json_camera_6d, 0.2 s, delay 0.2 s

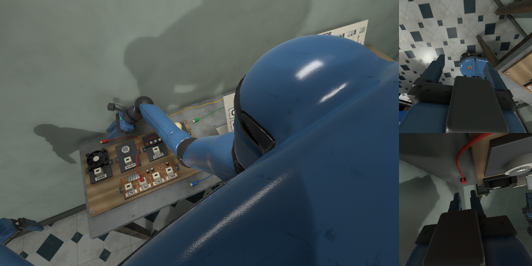R -399 1 872, -78 51 36, 30 81 -50, 25. L -566 344 620, 0 54 84, 66 -64 40, 94. Base. Head -49 58. Camera 798, 0 -54 -84
{"right": {"position": [-0.399, 0.001, 0.872], "rotation": [0.551, 0.286, 0.784, 0.297, 0.811, -0.505], "gripper": 0.025}, "left": {"position": [-0.566, 0.344, 0.620], "rotation": [-0.754, -0.554, 0.353, 0.657, -0.636, 0.405], "gripper": 0.094}, "base": [0.000, 0.000, 0.000], "head": [-0.854, 1.004]}

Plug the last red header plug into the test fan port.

{"right": {"position": [-0.401, 0.004, 0.877], "rotation": [0.550, 0.301, 0.779, 0.283, 0.811, -0.512], "gripper": 0.025}, "left": {"position": [-0.566, 0.344, 0.619], "rotation": [-0.754, -0.554, 0.353, 0.657, -0.636, 0.405], "gripper": 0.094}, "base": [0.000, 0.000, 0.000], "head": [-0.853, 1.004]}
